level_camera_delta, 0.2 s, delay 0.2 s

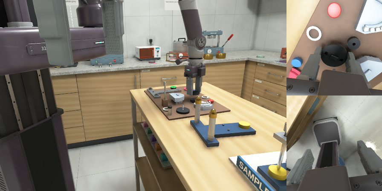R -69 22 256, 0 100 0, -44 0 -90, 94. L 231 277 850, 1 100 0, -78 1 -62, 52. Base. Camera 1187, -1 33 95, 100 3 0

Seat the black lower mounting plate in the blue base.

R500500499500500500500 L507479438500469500490 B500500500
